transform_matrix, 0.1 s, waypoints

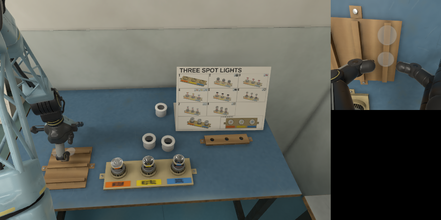R 574 146 39, 0 0 -100, 100 -1 0, 41, tips 0 -34 158, 30 122 160, 0 31 160, -30 124 157. Base. Camera -16 -194 873, 69 -7 -72, -8 -100 2
matrix: 0.012 1.000 0.001 0.574 1.000 -0.012 -0.002 0.146 -0.002 0.001 -1.000 0.039; gripper: 0.041; thumb: 0.000 -0.034 0.158; index: 0.030 0.122 0.160; middle: 0.000 0.031 0.160; ring: -0.030 0.124 0.157
base: 0.000 0.000 0.000

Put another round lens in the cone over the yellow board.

matrix: 0.013 1.000 0.006 0.574 1.000 -0.013 0.001 0.146 0.001 0.006 -1.000 0.027; index: 0.030 0.125 0.157; middle: 0.000 0.030 0.160; ring: -0.030 0.124 0.158
base: 0.000 0.000 -0.001
